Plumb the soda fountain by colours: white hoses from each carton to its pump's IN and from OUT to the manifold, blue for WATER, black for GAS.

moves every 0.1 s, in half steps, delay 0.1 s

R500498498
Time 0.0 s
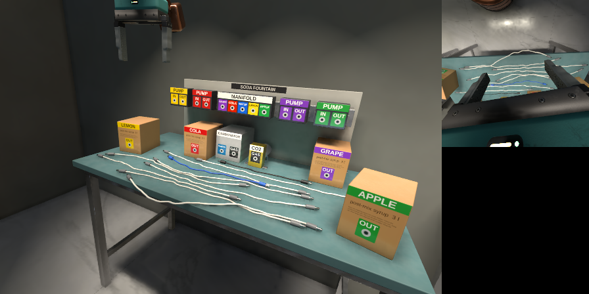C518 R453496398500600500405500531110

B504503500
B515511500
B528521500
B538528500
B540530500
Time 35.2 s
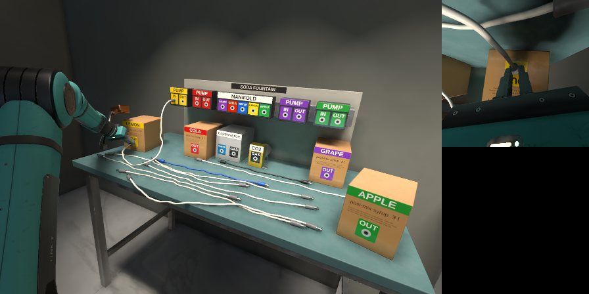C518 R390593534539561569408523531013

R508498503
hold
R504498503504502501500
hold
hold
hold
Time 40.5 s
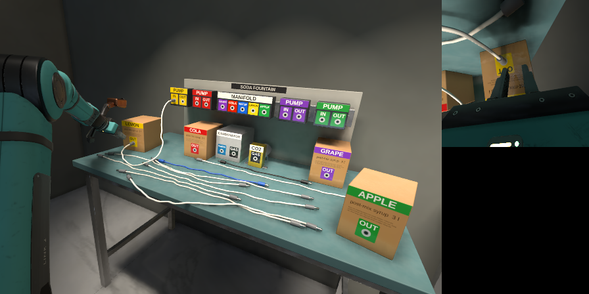C518 R375584531532563571409500541026

R432486547500516500500
R451488534500512502500
R472492519
hold
hold
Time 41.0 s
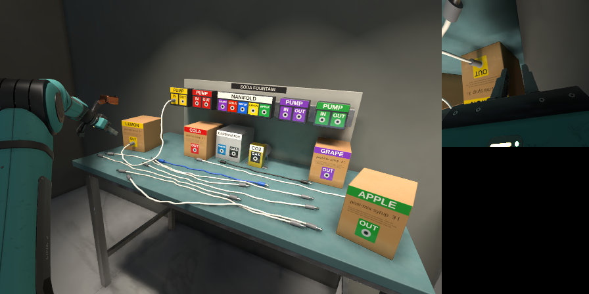C518 R365583538538563568413500549026

R500494498
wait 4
R502494498
hold
hold
hold
R515486486
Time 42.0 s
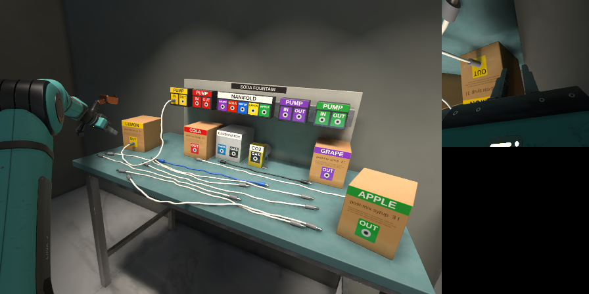C518 R365583538537563568413500549026

R532476471
R560464448
R582458430
R603450415500498500500
R615448407
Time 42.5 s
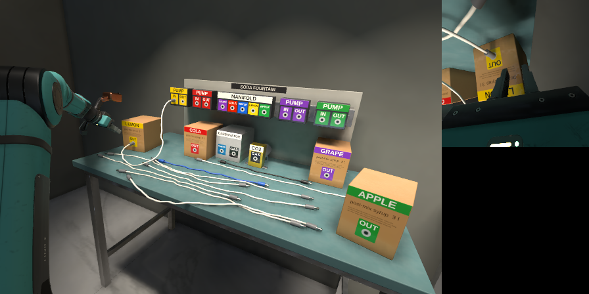C518 R375577530537563568412500548026

R625450405
R632454410
R642462422500500500500
R652472436
R657482454500498500500
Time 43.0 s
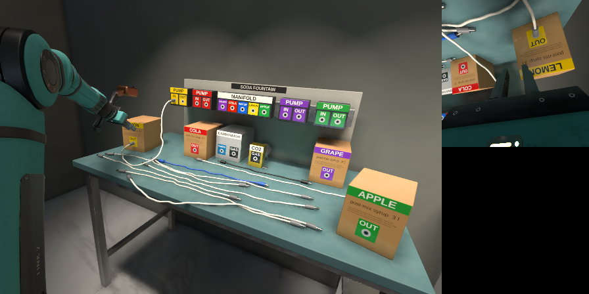C518 R402568512536563569412500547026

R660490468
R664500483
R665508496
R664518506
R661528511500498498500
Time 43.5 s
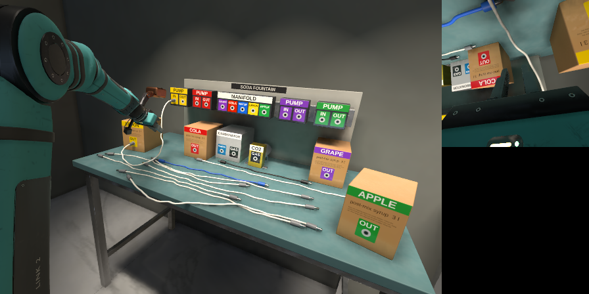C518 R439569508536563569411500546026

R656544516
R645560520
R618580524
R587590524
R553586520
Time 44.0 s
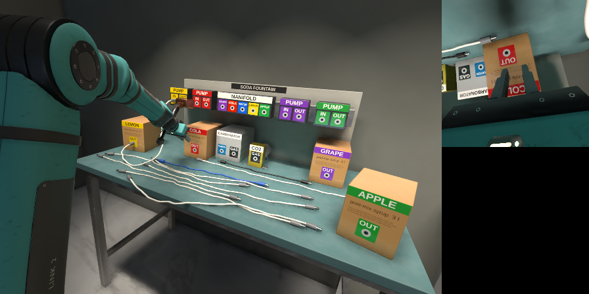C518 R467582513535563569411500545026

R528568515
R511542508
hold
hold
hold
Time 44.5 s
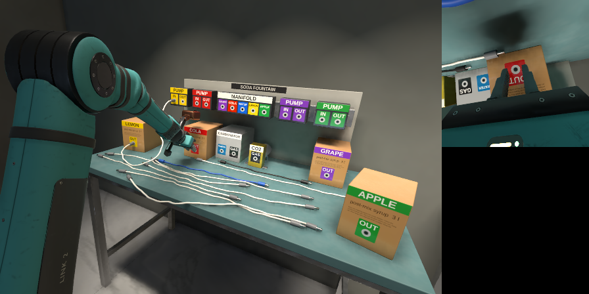C518 R470592515536563569411500546026

R509496516
R520496536
R527498550
R526498547
R512488521
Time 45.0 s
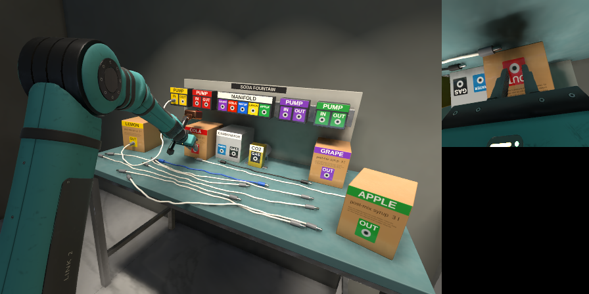C518 R473592520536563569411500545026

R502482498
R496482487
hold
hold
hold
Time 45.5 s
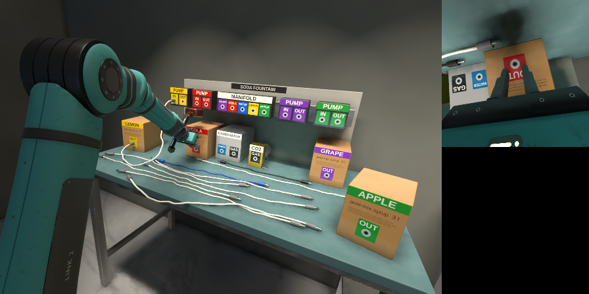C518 R473590520536563569411500546026

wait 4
R498498498
hold
hold
R500496498
hold
hold
R502482490500492500500
R504468480500482500500
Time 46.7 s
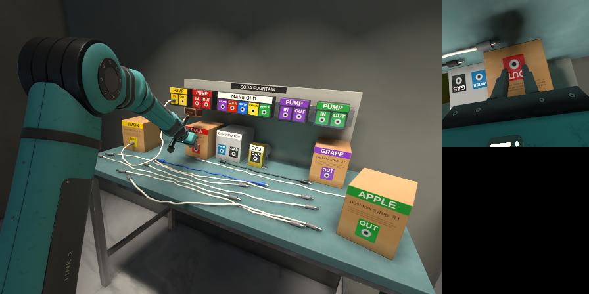C518 R473589520536563569411500545026

R503454470498472498500
R504450466499466496500
R506452465499464496500
R506460469499464496500
R505470470500464498500
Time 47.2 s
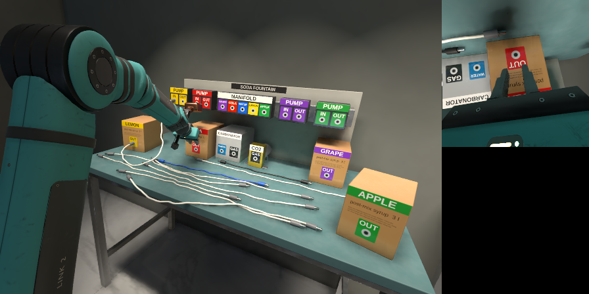C518 R473582515524563574404503528026

R505476474500464498500
R504480476500464498500
R506484479501460496500
R504490478500458498500
R506494479500454498500
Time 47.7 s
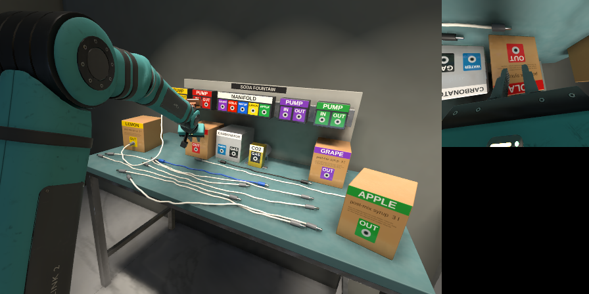C518 R474577509503563578400505500026

R504498478500448498500
R506502479503438496500
R506508479503432496500
R506510479502428498500
R508516481502428498500
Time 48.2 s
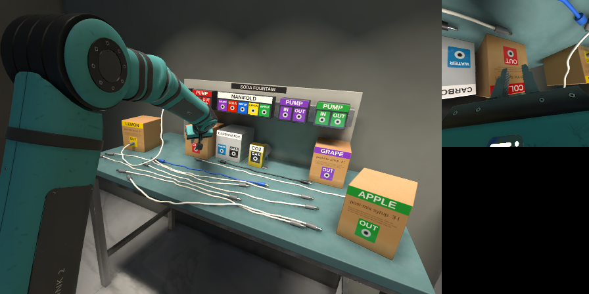C518 R476578505477563574407507465026

R509520483502426500500
R510524490500426500500
R513528496498428502500
R515534509495432503500
R521538520491440506500
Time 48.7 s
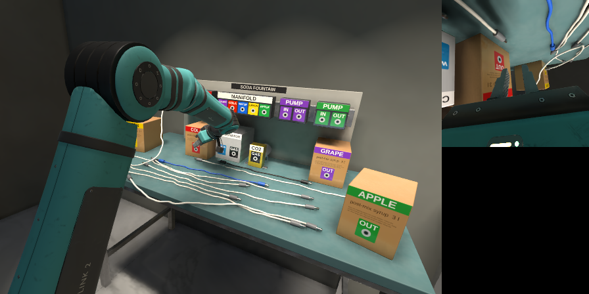C518 R477582503443563554437509423026

R523538529489454506500
R522534533487470506500
R516522525489484504500
hold
R501502504
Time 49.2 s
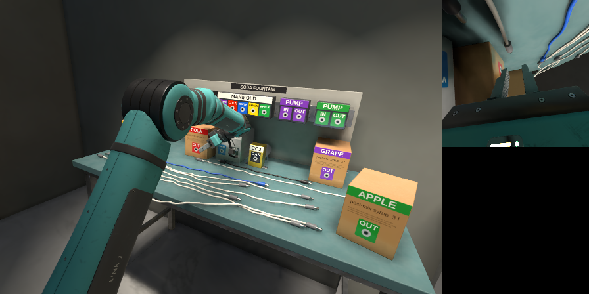C518 R482590509427563528464500407026

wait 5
R498498500
hold
hold
hold
R496510501500502500500
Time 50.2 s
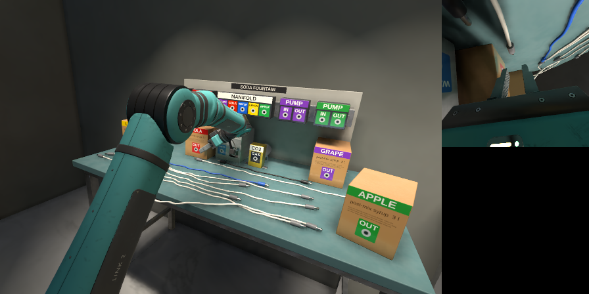C518 R482590509427563528464500407026

R491526504500506500500
R487544506500510500500
R485554505502510500500
R489552502502508498500
R494544501
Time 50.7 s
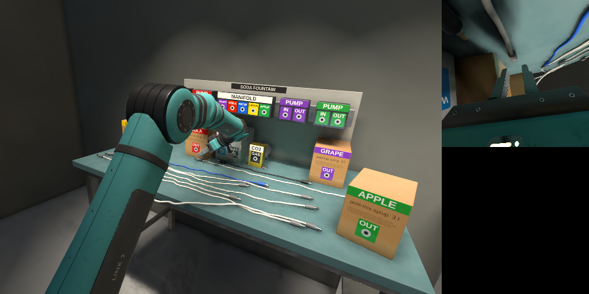C518 R481596510428563531460500408026

R498526500
hold
hold
hold
R498498500500500500474
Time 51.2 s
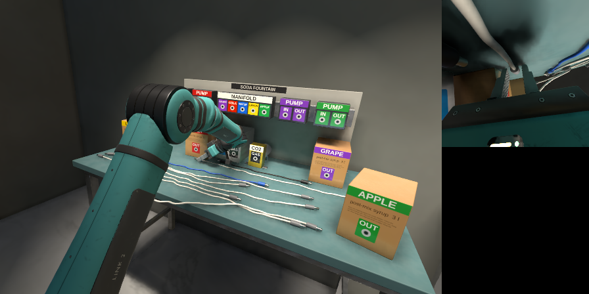C518 R480603511429563533459501409026

hold
hold
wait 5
R498494498
R494480489504502499500
R489458480509504498500
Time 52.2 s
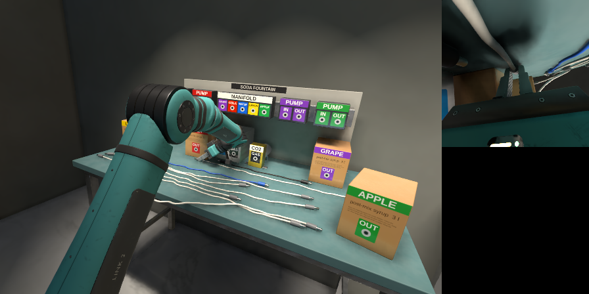C518 R480602510429563533458501409013

R483426470511518494500
R478402465511532494500
R473390469507550493500
R474390475505562497500
R477400484500570500500
